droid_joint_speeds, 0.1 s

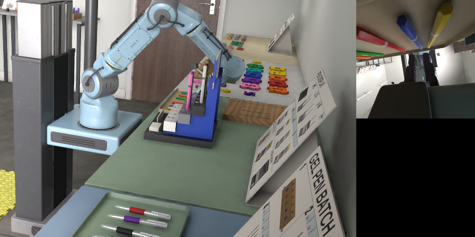R joints 25 37 38 105 -48 112 -18, 417 9 45, -73 -2 -69, 3 -100 0, 14. Torso joints 331. Base. Camera 667 -1573 494, -17 93 -31, 97 21 9

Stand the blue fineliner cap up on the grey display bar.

[-0.06, 0.08, 0.00, 0.07, -0.12, -0.11, -0.05, 0.80, 0.000, 0.000, 0.000, 0.00]
